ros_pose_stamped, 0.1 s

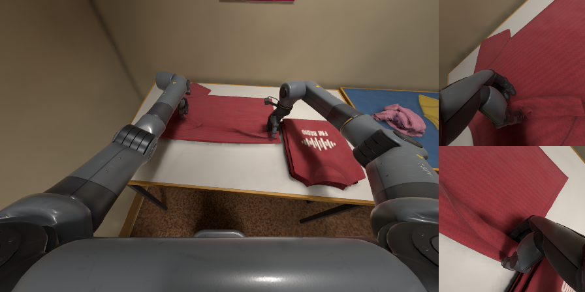R 593 -262 32, -60 5 -80, 79 -7 -60, 37, tips 17 19 124, 26 73 125, 6 73 124, -15 73 121. L 738 199 31, -29 2 -96, -95 8 30, 37, tips 17 -20 124, 26 -74 125, 6 -73 125, -15 -73 121. Base. Head 0 55. Camera 122 0 594, 57 0 -82, 0 -100 0
right_pose: {position: {x: 0.5927, y: -0.2617, z: 0.0318}, orientation: {x: -0.700, y: -0.640, z: 0.215, w: 0.234}}
right_gripper: {position: 0.0371}
right_thumb: {thumb_x: 0.0170, thumb_y: 0.0195, thumb_z: 0.1239}
right_index: {index_x: 0.0259, index_y: 0.0730, index_z: 0.1247}
right_middle: {middle_x: 0.0056, middle_y: 0.0732, middle_z: 0.1242}
right_ring: {ring_x: -0.0149, ring_y: 0.0733, ring_z: 0.1209}
left_pose: {position: {x: 0.7382, y: 0.1992, z: 0.0314}, orientation: {x: 0.668, y: -0.729, z: -0.108, w: 0.104}}
left_gripper: {position: 0.0373}
left_thumb: {thumb_x: 0.0170, thumb_y: -0.0196, thumb_z: 0.1235}
left_index: {index_x: 0.0259, index_y: -0.0736, index_z: 0.1250}
left_middle: {middle_x: 0.0056, middle_y: -0.0732, middle_z: 0.1246}
left_ring: {ring_x: -0.0149, ring_y: -0.0731, ring_z: 0.1208}
base: {forward: 0.0000, left: 0.0000, turn_left: 0.000}
head: {pan: -0.001, tilt: 0.960}

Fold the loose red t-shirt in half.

right_pose: {position: {x: 0.5971, y: -0.2618, z: 0.0314}, orientation: {x: -0.701, y: -0.642, z: 0.209, w: 0.229}}
right_gripper: {position: 0.0382}
right_thumb: {thumb_x: 0.0171, thumb_y: 0.0197, thumb_z: 0.1240}
right_index: {index_x: 0.0255, index_y: 0.0730, index_z: 0.1249}
right_middle: {middle_x: 0.0056, middle_y: 0.0768, middle_z: 0.1247}
right_ring: {ring_x: -0.0149, ring_y: 0.0731, ring_z: 0.1215}
left_pose: {position: {x: 0.7426, y: 0.1981, z: 0.0321}, orientation: {x: 0.669, y: -0.730, z: -0.103, w: 0.099}}
left_gripper: {position: 0.0364}
left_thumb: {thumb_x: 0.0170, thumb_y: -0.0207, thumb_z: 0.1234}
left_index: {index_x: 0.0256, index_y: -0.0732, index_z: 0.1251}
left_middle: {middle_x: 0.0056, middle_y: -0.0738, middle_z: 0.1247}
left_ring: {ring_x: -0.0148, ring_y: -0.0728, ring_z: 0.1212}
base: {forward: 0.0001, left: 0.0000, turn_left: 0.000}
